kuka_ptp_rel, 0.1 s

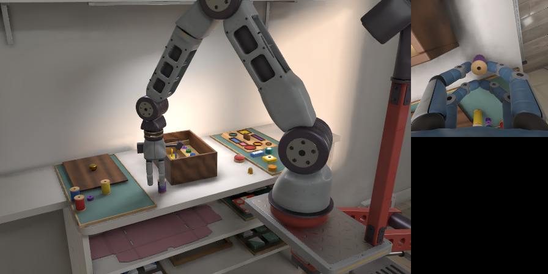R joints 50 27 123 -1 30 -120, 591 -348 41, 0 -1 -100, 33 94 -1, 23, tips 19 -19 146, 18 19 146, -18 7 141, -18 -7 141. Torso joints 359. Base. Camera 953 686 601, -43 -83 -35, -89 46 0

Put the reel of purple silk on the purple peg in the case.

PTP_REL {A1 0.00, A2 -1.46, A3 -0.31, A4 0.03, A5 1.76, A6 -0.03}
GRIP(7.9)
